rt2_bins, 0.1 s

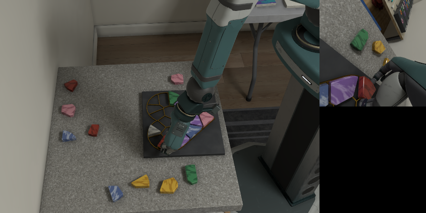R 536 12 46, 15 -50 -86, 63 71 -31, 24, tips 15 20 124, 15 73 125, 6 44 63. Base. Camera 830 651 1063, -25 -59 -77, -92 39 0

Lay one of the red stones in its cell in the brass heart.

0 128 128 126 128 128 129 232 128 128 128 128 128 128 128 128 128 128 128 128
